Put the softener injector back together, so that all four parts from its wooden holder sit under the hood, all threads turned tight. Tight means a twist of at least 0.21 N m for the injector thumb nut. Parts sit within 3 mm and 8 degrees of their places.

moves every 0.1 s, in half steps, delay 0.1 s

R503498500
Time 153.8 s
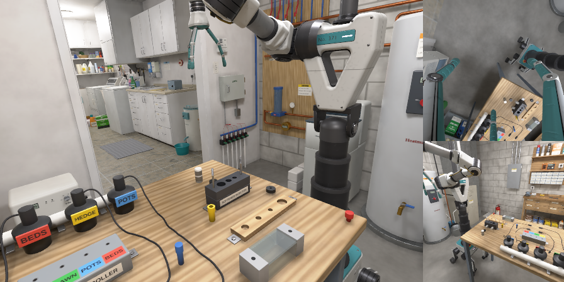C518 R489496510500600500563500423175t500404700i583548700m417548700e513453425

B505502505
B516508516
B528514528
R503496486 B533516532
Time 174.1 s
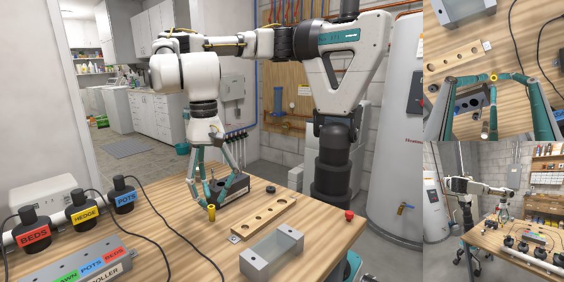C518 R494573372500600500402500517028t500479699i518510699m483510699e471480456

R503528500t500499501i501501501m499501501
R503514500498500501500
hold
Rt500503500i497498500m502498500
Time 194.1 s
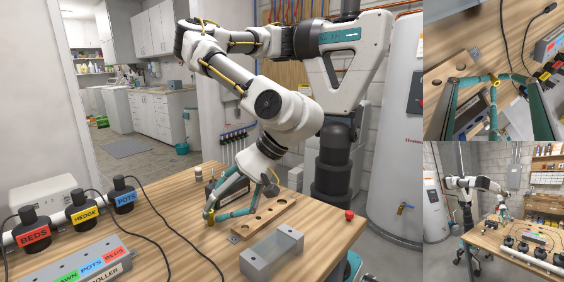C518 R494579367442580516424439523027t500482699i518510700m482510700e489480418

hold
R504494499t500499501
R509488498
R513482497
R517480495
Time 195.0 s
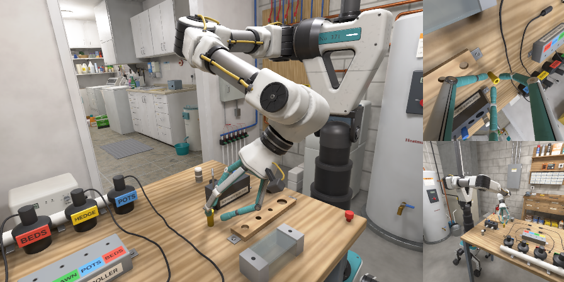C518 R497576366442579516424439522031t500478700i519511700m481511699e490479417

hold
R501480502500500497500
R498466501498500491500
R491458505492500473500
R484462506487500452500t500499500i502500500m499501500
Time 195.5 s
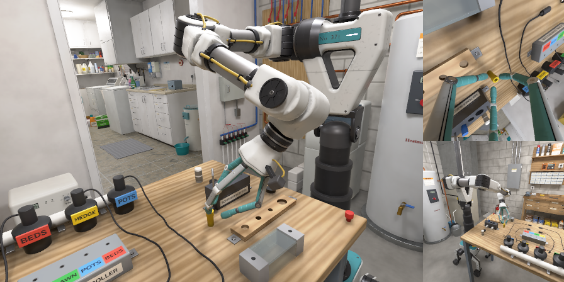C518 R497574366444581516422441523031t500478700i519511700m481511699e488477421

R478468509484502439500
R475472508481502434500
R475476508479500431500
R473480508479500433500
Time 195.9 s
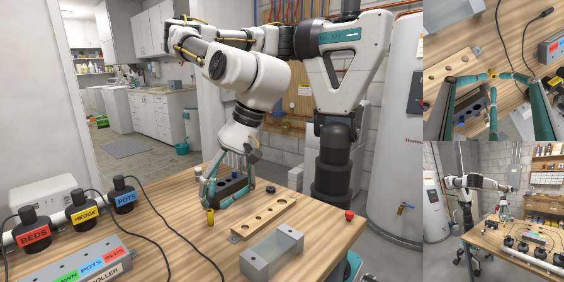C518 R495570367468594510410466526034t500477700i520511700m480512699e479477435

R474494507485500449500
R480508504489500470500
R491512502
R498508501
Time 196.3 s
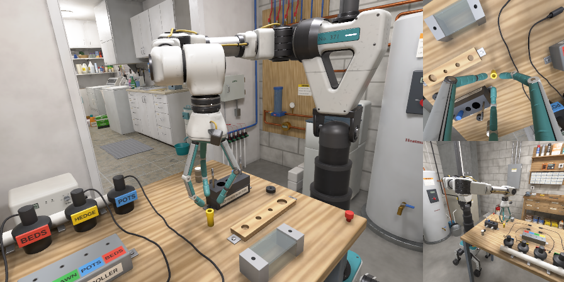C518 R493570368499600500404499528034t500477700i521511700m480512699e472483453

hold
hold
hold
R504514499t500503499i497499499m502499499
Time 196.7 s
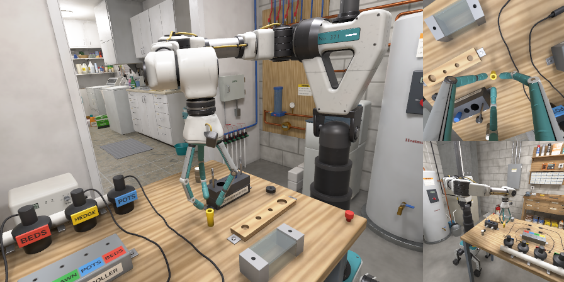C518 R492571368500600500404500528034t500477700i521511700m480512699e472483453

R503530497t500507498i492496498m507496498
R503542497t500502500i498500500m501499500
R503540497t500504499i495497499m505497499
R503528500500500500500t500498501i503502501m498501501
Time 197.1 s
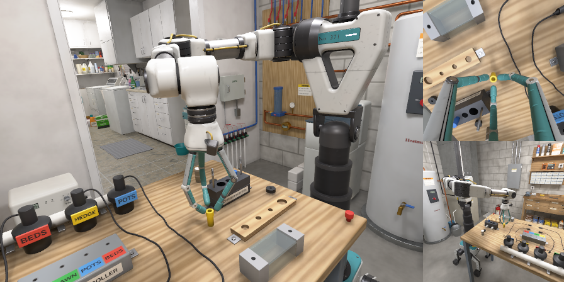C518 R492575368500600500404500528025t500481699i516509699m484510698e472485453

Ri502501501m498501501
Rt500497501
R503500500t500502500i498499500m501499500
Rt500505500i496497500m504498500
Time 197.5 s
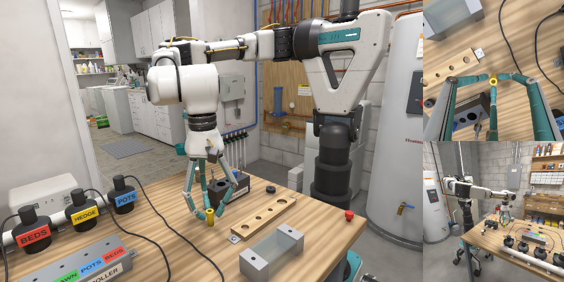C518 R493578368500600500404500528028t500480700i518510700m482510699e472487452

Ri496497500
Rt500505500i496498500m504498500
Rt500505500i496498500m504498500
Rt500505500i496498500m504498500
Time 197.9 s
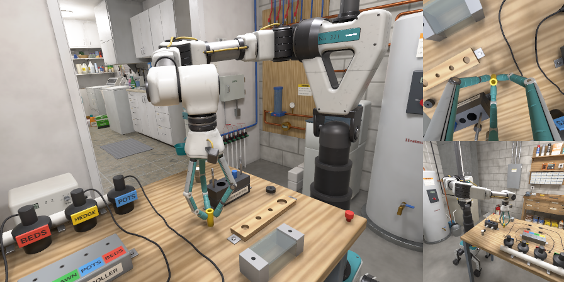C518 R493578368500600500404500528017t500486700i513507700m487508699e472487452

Rt500502499i497498499m502498499
Rt500505498i492495497m507495497
Rt500506497i491494496m508494496
Rm508495497
Rt500507498
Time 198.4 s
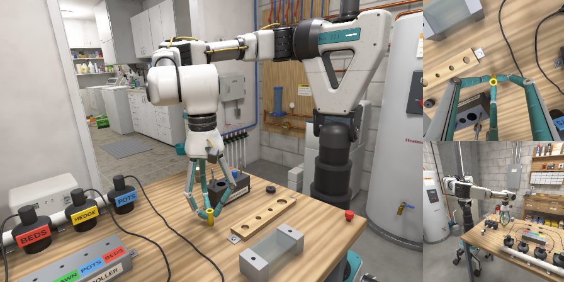C518 R493578368500600500404500528014t500487699i511507699m488507699e472487452

Ri493495497
hold
hold
R503476500
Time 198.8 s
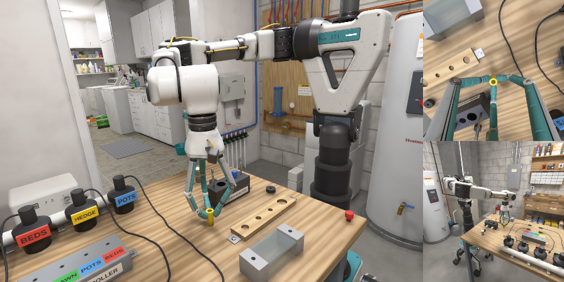C518 R493578368500600500404500528014t500487699i511507699m488507699e472487452

R504454502
R507420508
R510396515e494448521
R516380531500496500500e492440536
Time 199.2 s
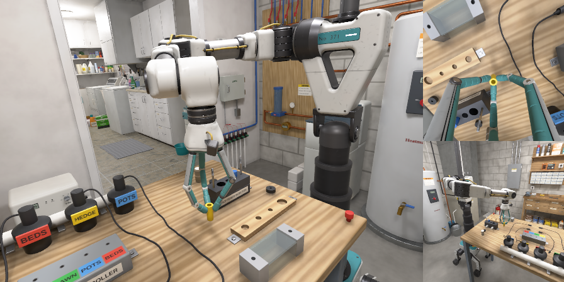C518 R493573368500600500404500528014t500487699i511507699m488507699e472485453

R525378547500490500500
R535394573502484499500
R545416594503480500500
R553448608503480500500
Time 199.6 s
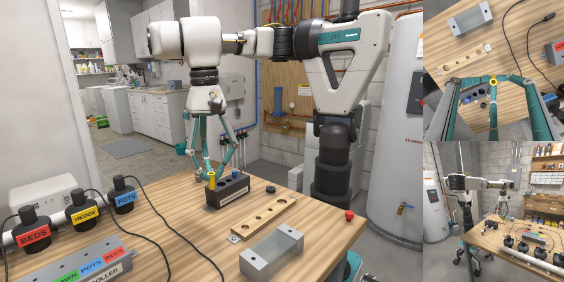C518 R496553376500600499403500523014t500487699i511507699m488507699e470474463

R553480611503480500500
R548520597502482499500
R536552575502484499500e495520561
R524566545e496528538
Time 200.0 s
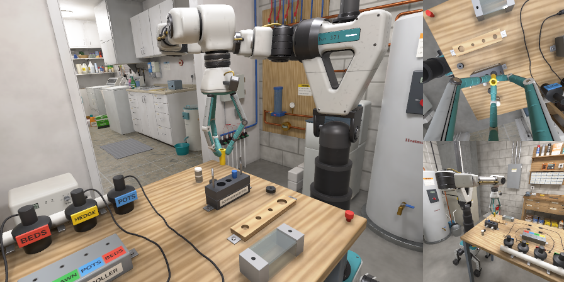C518 R503549391500600500401500513014t500487699i511507699m488507699e469474473

R514560522e497524521
R508540509
hold
R503506500
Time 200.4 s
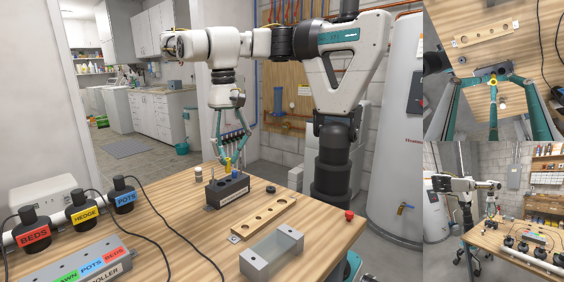C518 R506559397500600500400500509014t500487699i511507699m488507699e469477477

hold
hold
hold
R503512500
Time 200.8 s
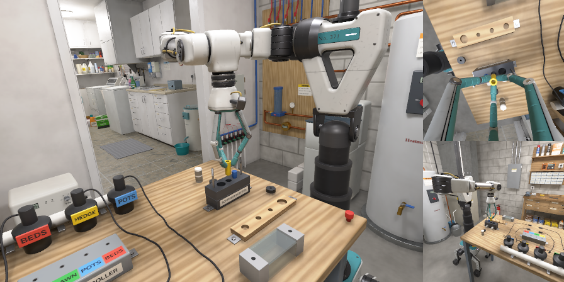C518 R506560397500600500400500509014t500487699i511507699m488507699e469478477

R504524499
R504530499i493494497m506495498
R504524499
R503518500
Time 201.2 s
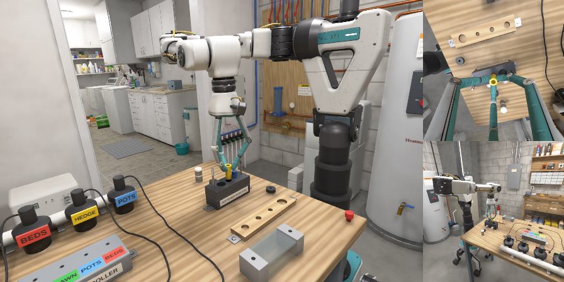C518 R506564397500600500400500509014t500487699i511507699m488507699e469479476

R503512500
R503508500
hold
hold
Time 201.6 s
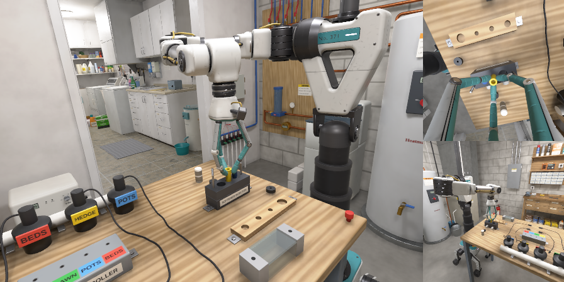C518 R506566397500600500400500509014t500487699i511507699m488507699e469481476

hold
R503510500
R503520500
R503528500
R503524500
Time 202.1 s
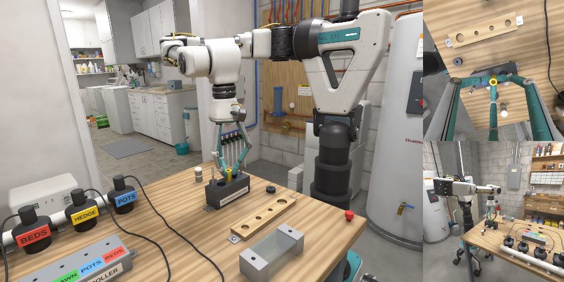C518 R506568397500600500400500509014t500487699i511507699m488507699e469481476

R503516500
Rt500505498i495495498m505496498
Rt500502499i498498499m502499499
Rt500499500i501500500m499500500
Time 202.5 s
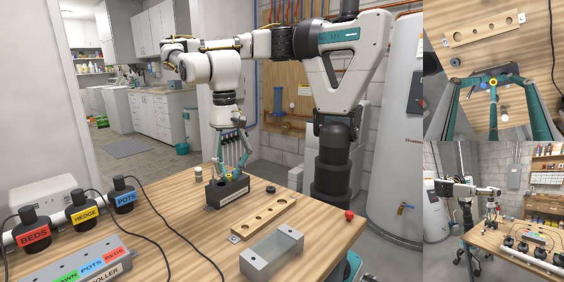C518 R506571397500600500400500509016t500486699i512507699m487507699e469483476

Rt500499500i501501500m499501500
Rt500498500i502501500m498501500
Rt500498500i502501500m498501500
Rt500497500i503502500m497501500
Rt500497500m498501500
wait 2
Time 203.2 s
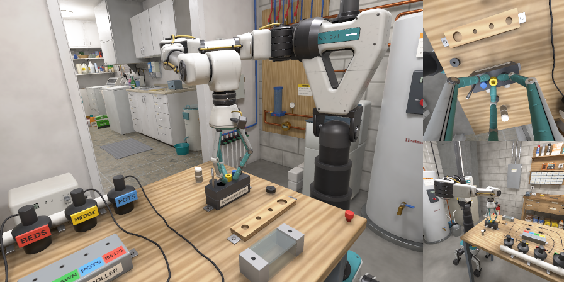C518 R506571397500600500400500509024t500482699i516509699m484509699e469483476

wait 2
R504480499
R507462496t500497500i503502500m497502500
R525446489t500495500i504502500m496503500
R548442479m497502500
